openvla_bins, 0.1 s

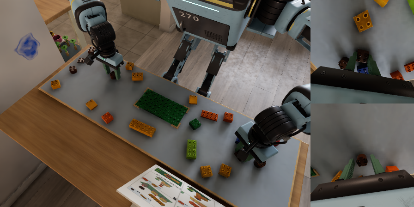R -189 -132 855, -1 56 83, -84 -45 30, 48. L 297 170 650, -1 57 82, -44 -74 51, 30. Base. Camera 660, 1 -57 -82

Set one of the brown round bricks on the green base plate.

128 128 128 128 128 128 18 128 128 128 128 128 128 0 128 128 128
